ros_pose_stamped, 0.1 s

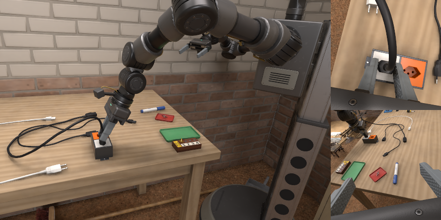R 488 -25 281, 28 87 -40, 95 -31 0, 110. L 529 610 75, 30 35 -89, 76 -65 0, 26. Camera 65 1138 464, 39 -84 -38, -89 -45 8
right_pose: {position: {x: 0.4885, y: -0.0248, z: 0.2807}, orientation: {x: -0.678, y: -0.493, z: -0.441, w: 0.321}}
right_gripper: {position: 0.1100}
left_pose: {position: {x: 0.5291, y: 0.6103, z: 0.0748}, orientation: {x: -0.882, y: -0.406, z: -0.217, w: 0.098}}
left_gripper: {position: 0.0264}

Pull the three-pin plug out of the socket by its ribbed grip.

right_pose: {position: {x: 0.4875, y: -0.0258, z: 0.2811}, orientation: {x: -0.677, y: -0.493, z: -0.442, w: 0.321}}
left_pose: {position: {x: 0.5282, y: 0.6101, z: 0.0848}, orientation: {x: -0.881, y: -0.406, z: -0.220, w: 0.102}}
left_gripper: {position: 0.0000}
